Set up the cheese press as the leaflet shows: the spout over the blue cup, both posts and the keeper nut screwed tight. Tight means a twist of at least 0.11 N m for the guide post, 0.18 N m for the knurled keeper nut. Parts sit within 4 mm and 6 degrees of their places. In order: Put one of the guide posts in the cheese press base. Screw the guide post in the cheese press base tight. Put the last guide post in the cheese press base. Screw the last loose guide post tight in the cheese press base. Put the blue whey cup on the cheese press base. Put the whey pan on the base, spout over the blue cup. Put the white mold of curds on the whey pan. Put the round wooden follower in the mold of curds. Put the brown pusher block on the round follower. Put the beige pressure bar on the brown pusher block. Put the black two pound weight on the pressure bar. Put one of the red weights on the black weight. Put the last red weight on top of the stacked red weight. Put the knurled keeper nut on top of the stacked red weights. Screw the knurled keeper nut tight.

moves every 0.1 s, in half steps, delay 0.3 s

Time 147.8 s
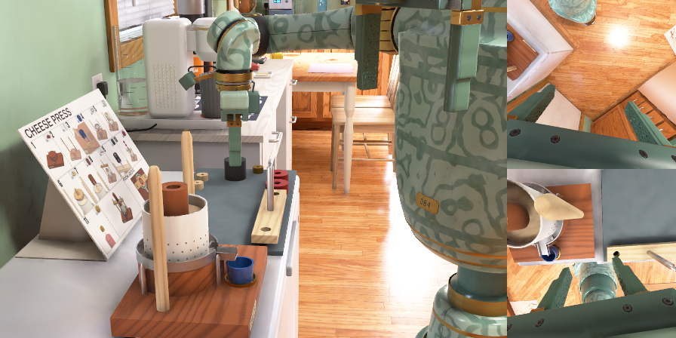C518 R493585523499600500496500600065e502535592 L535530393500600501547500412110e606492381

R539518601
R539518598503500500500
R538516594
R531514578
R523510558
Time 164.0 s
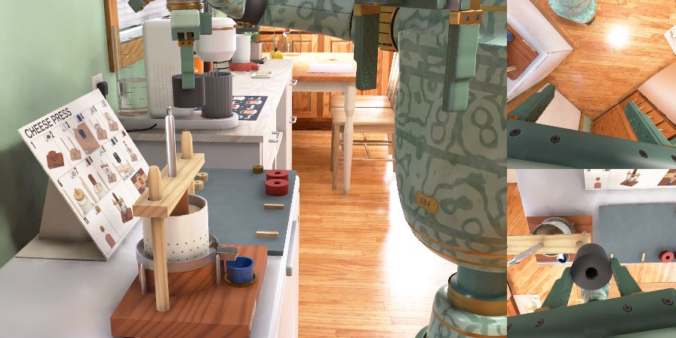C518 R471549522501600501492499600057e500518586 L535530393501600501547500412110e606492381

R489460405499488501500
R489478411499492501500
R491502439499494501500
R496518470
R499516493
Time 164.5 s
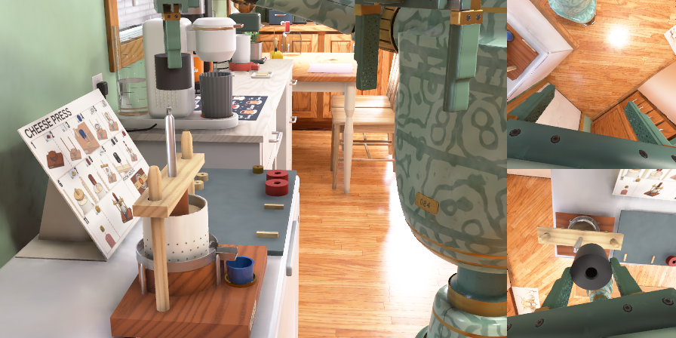C518 R467537497500600501481499598057e498505560 L535530393500600501547500412110e606492381

hold
hold
hold
hold
hold
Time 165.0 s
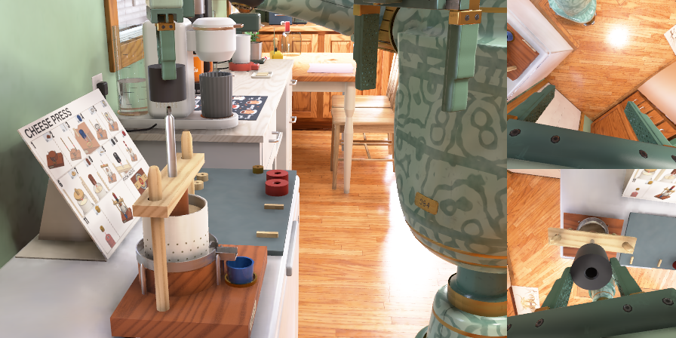C518 R466541490500600500479499598057e499506551 L535530393501600501547500412110e606492381

R503494506
hold
hold
hold
R501504501
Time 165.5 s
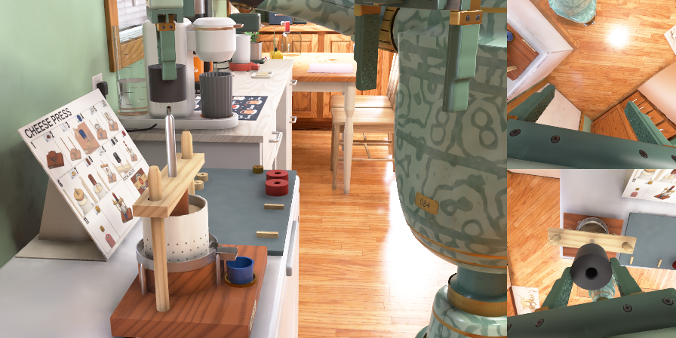C518 R466541491500600500479499598057e499506552 L535530393500600501547500412110e606492381

R501518501503500500500
R503532503
R503538500
R501540501
R501540501
R503540500
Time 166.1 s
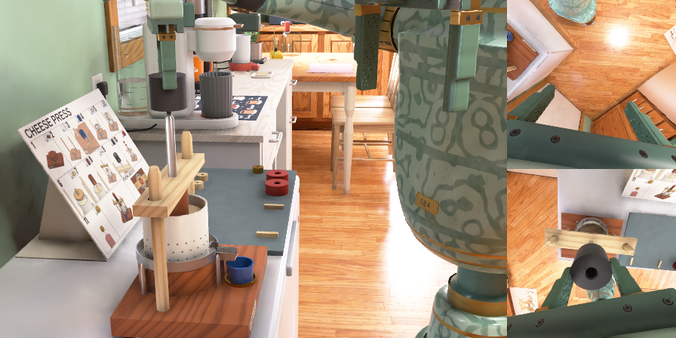C518 R466546491500600502479498598057e498509552 L535530393500600501547500412110e606492381

R503542500
R501542501
R501542501
R501540501e497538503
R503540500e499538504
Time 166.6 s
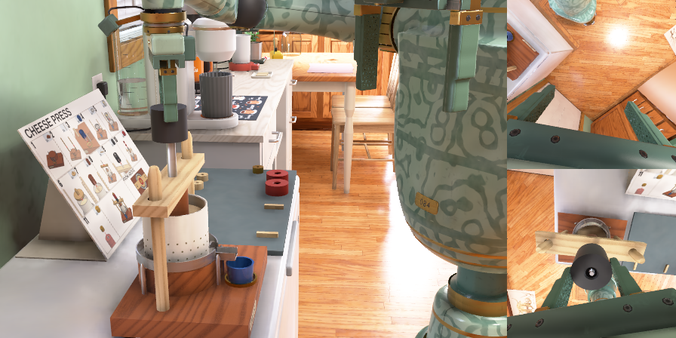C518 R466558491500600502479498598057e496517554 L535530393500600501547500412110e606492381

R503534500e500530503
R501526501e501520504
R501510501e501508504
R503500500e501500504
Re500494500
